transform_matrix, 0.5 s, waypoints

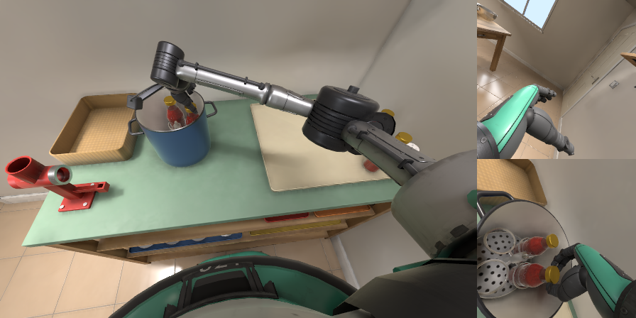R 580 50 176, 15 -33 -93, 91 41 0, 31, tips 16 22 125, 24 69 126, 7 67 126, -10 43 56, -22 42 51. L 276 613 256, 83 46 -32, 48 -87 -1, 96, tips 15 12 123, 21 -106 124, 4 -106 125, -13 -107 122, -28 -104 102. Base. Camera 104 -13 543, 56 -11 -82, -18 -98 1
right matrix: -0.382 0.912 0.147 0.580 0.852 0.409 -0.326 0.050 -0.358 0.001 -0.934 0.176; gripper: 0.031; thumb: 0.016 0.022 0.125; index: 0.024 0.069 0.126; middle: 0.007 0.067 0.126; ring: -0.010 0.043 0.056; little: -0.022 0.042 0.051
left matrix: 0.289 0.484 0.826 0.276 0.149 -0.875 0.461 0.613 0.946 -0.010 -0.325 0.256; gripper: 0.096; thumb: 0.015 0.012 0.123; index: 0.021 -0.106 0.124; middle: 0.004 -0.106 0.125; ring: -0.013 -0.107 0.122; little: -0.028 -0.104 0.102
base: 0.000 0.000 0.000

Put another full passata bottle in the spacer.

right matrix: -0.382 0.912 0.146 0.580 0.852 0.409 -0.326 0.050 -0.358 -0.001 -0.934 0.175; gripper: 0.044; thumb: 0.016 0.018 0.124; index: 0.024 0.076 0.126; middle: 0.007 0.077 0.126; ring: -0.010 0.041 0.062; little: -0.022 0.041 0.053
left matrix: 0.290 0.477 0.830 0.276 0.147 -0.879 0.454 0.613 0.946 -0.010 -0.325 0.255
base: 0.000 0.001 0.000
